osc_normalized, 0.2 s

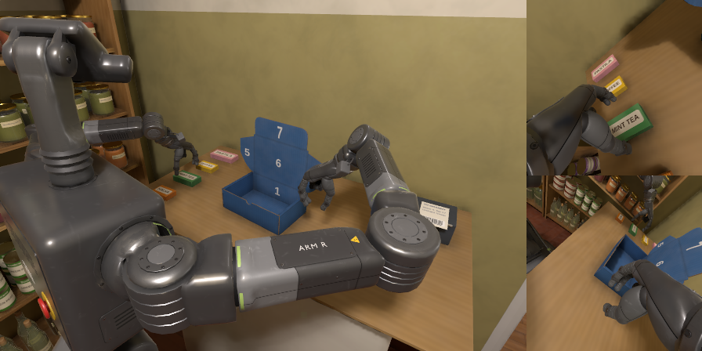R 503 -166 1004, 0 0 -100, -14 99 0, 32, tips 15 23 124, 24 70 125, 6 70 125, -10 41 66, -21 39 60. L 480 396 928, 0 0 -100, -98 -18 0, 85, tips 16 4 125, 24 -96 126, 6 -97 125, -10 -41 66, -21 -39 60. Base. Camera -101 -500 1469, 66 57 -49, 66 -75 1

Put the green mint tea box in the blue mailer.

[0.000, 0.000, 0.000, 0.000, 0.000, 0.000, 0.34, 0.000, 0.000, 0.000, 0.000, 0.000, 0.000, 0.000, 0.000, 0.000, 0.000, 0.000, 0.000, 0.000, 0.000, 0.000, -0.006, -0.002, -0.129, 0.000, 0.000, 0.000, -0.64, -0.005, -0.019, 0.001, -0.001, 0.021, 0.001, 0.000, 0.023, 0.000, 0.000, 0.000, 0.000, 0.000, 0.000, 0.000, 0.000, 0.000, 0.000]
